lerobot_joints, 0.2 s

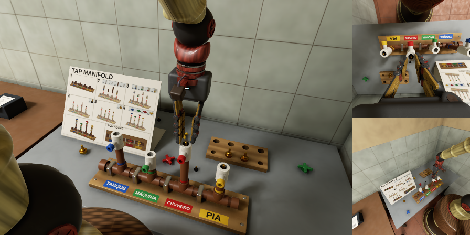R joints 34 -13 35 114 0 44 -14, 356 -220 257, -1 0 -100, 35 94 0, 23. Torso joints 264. Base. Camera -118 -166 638, 82 -4 -57, -4 -100 2
{"j1.pos": 34.2, "j2.pos": -12.7, "j3.pos": 35.2, "j4.pos": 113.5, "j5.pos": 0.1, "j6.pos": 44.2, "j7.pos": -13.6, "grip.pos": 17, "t1.pos": 264.4, "forward.pos": 0.0, "left.pos": 0.0, "turn_left.pos": 0.0}

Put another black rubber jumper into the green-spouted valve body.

{"j1.pos": 33.9, "j2.pos": -11.4, "j3.pos": 34.0, "j4.pos": 111.3, "j5.pos": 0.1, "j6.pos": 46.5, "j7.pos": -12.3, "grip.pos": 17, "t1.pos": 264.5, "forward.pos": 0.1, "left.pos": -0.2, "turn_left.pos": 0.0}
